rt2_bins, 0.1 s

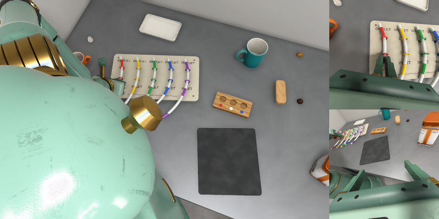R 352 -235 988, 29 78 -55, 91 -41 -9, 110. L 172 478 891, 42 44 -79, 71 -70 0, 8. Base. Camera 123 -71 1823, 15 36 -92, 88 -47 -4

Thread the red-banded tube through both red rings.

0 128 128 128 128 128 128 0 128 128 128 128 128 128 185 128 128 128
